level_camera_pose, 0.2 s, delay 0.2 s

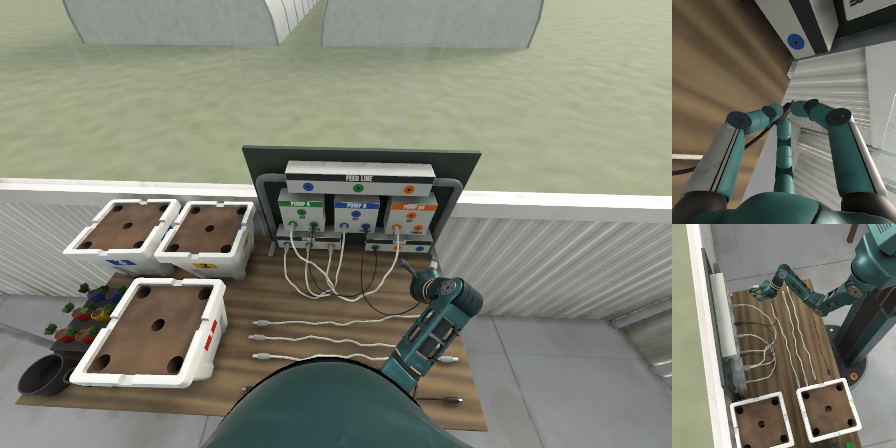R 296 652 372, 41 63 66, 86 -51 -5, 13, tips 0 -11 154, 16 9 153, -14 8 153. Base. Camera 1519, 0 74 67, 100 0 0
R574663343541563566586449495013t500500500i500500500m500500500 B500500500

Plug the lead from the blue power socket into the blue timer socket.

R574665355522564574582447521001t499509496m513491492
